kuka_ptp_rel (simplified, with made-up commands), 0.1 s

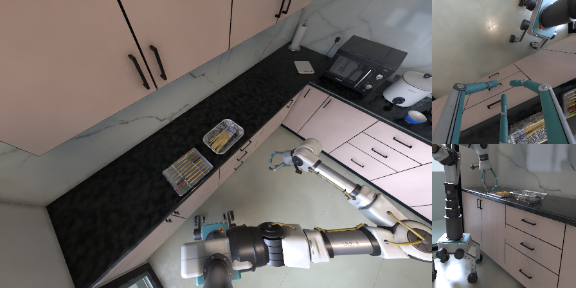R joints 34 108 -26 133 109 -68 -41, 411 -404 313, 14 20 -97, 27 93 24, 31, tips 0 -22 199, 19 11 200, -19 11 200. Torso joints 283. Base. Camera 121 -18 1162, 50 -6 -87, -12 -99 -1

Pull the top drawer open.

PTP_REL {A1 2.85, A2 -3.07, A3 -4.08, A4 -2.37, A5 -1.66, A6 1.24, A7 2.29}
GRIP(31.7)
